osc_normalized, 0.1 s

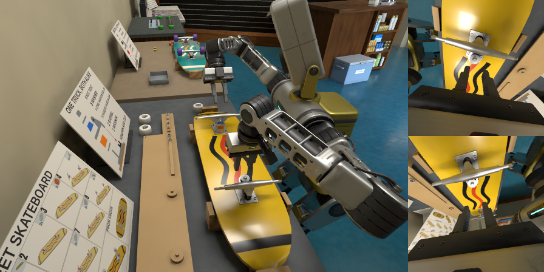R 319 -100 206, -6 61 -79, -99 -11 -1, 29. L 292 242 167, 3 -25 -97, 99 13 0, 29. Base. Camera 432 802 645, -4 -83 -56, -100 6 -1

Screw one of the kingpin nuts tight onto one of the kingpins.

[0.000, 0.000, 0.000, 0.000, 0.000, 0.000, 0.47, 0.086, -0.112, -0.013, 0.023, 0.012, 0.049, 0.48, 0.000, 0.000, 0.000]
